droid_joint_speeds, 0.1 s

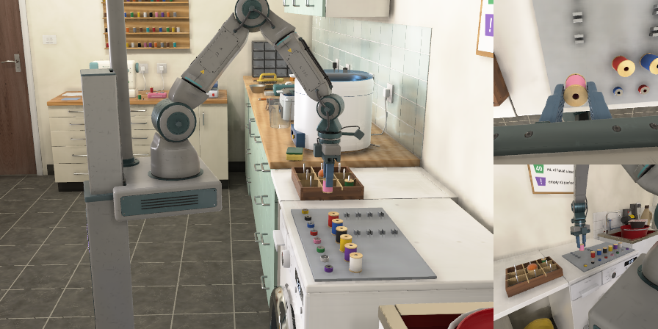R joints -3 33 -25 115 23 36 -23, 494 -132 117, 0 0 -100, -24 -97 0, 30. Torso joints 605. Base. Camera -198 -1643 624, 27 93 -27, 96 -28 0

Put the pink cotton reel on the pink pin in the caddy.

[-0.57, -0.02, -0.03, 0.01, 0.01, 0.02, 0.53, 1.00, -0.001, 0.000, 0.000, 0.00]
